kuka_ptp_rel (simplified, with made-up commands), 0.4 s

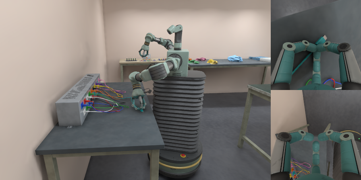R joints 144 72 -116 118 -124 117 23, 423 -411 268, 36 -13 -93, -87 31 -38, 13, tips 0 -14 132, 12 7 132, -13 8 133. L joints 98 82 -120 132 -158 133 123, 245 495 5, -27 47 -84, -42 73 54, 0, tips 0 8 132, 8 -1 131, -5 0 133. Torso joints 272. Base. Camera 11 1543 487, 24 -92 -30, -97 -24 -2

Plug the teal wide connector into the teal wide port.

R: GRIP(12.7)
L: PTP_REL {A1 0.81, A2 0.30, A3 0.11, A4 0.30, A5 -0.30, A6 1.18, A7 -1.07}
L: GRIP(17.3)
L: SET_thumb({thumb_x 0.0, thumb_y -1.0, thumb_z 0.4})
